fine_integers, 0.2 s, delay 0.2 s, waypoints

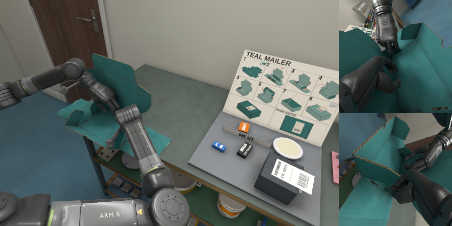R 547 -116 839, 50 -9 -86, 18 98 1, 0, tips 13 39 123, 24 50 124, 2 52 124, -10 43 56, -22 42 51. L 559 24 860, 14 2 -99, -16 99 0, 25, tips 16 -34 122, 22 -75 125, 6 -74 123, -10 -41 59, -21 -40 54. Base. Camera 82 -540 1441, 67 36 -65, 49 -87 3
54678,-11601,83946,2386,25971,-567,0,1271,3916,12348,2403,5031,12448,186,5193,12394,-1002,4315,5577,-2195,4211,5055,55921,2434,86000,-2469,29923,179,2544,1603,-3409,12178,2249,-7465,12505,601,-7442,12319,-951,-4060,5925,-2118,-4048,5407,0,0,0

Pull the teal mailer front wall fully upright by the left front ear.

54856,-11817,83073,2450,26114,-660,0,2277,6867,10864,1895,3518,11644,531,3812,11710,-1033,4255,5601,-2120,4114,5131,54520,4014,90292,-2703,30408,137,2483,1509,-2486,12393,2406,-6807,12508,605,-6911,12524,-958,-3995,6481,-2134,-3912,5866,7,33,3
